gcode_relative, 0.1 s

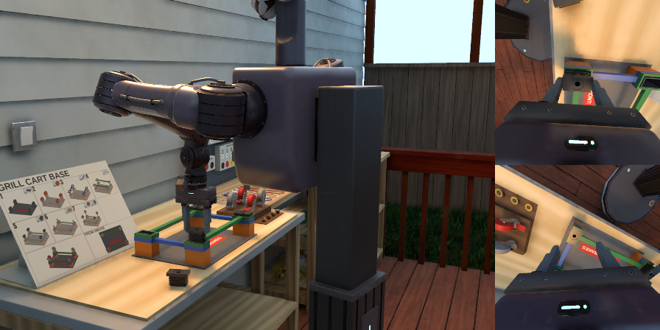R 440 -301 195, 0 0 -100, -71 71 0, 71. L 383 -11 122, 0 -1 -100, 97 23 0, 56. Base. Camera -647 1011 564, 63 -76 -18, -77 -63 0

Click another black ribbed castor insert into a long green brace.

T2 G91 G1 X0.4 Y-0.1 Z-7.7 A0.0 B0.0 C0.0 S48.4
